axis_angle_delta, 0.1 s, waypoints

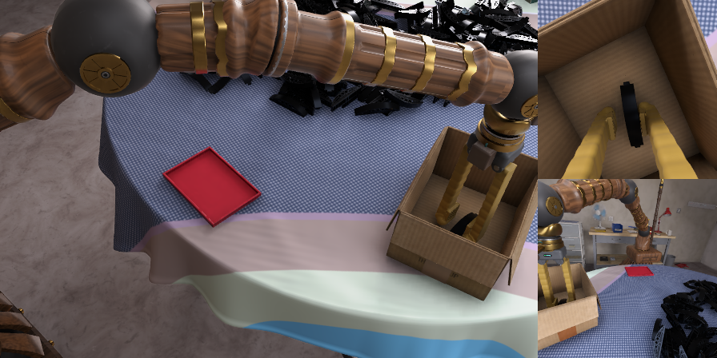R 886 -806 30, 0 -1 -100, -14 -99 1, 34. Camera 207 -920 828, 50 42 -75, 65 -76 0

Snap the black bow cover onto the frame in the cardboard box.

position: 0.0 0.0 0.8; rotation: 0.39 -0.72 -0.58 0.7
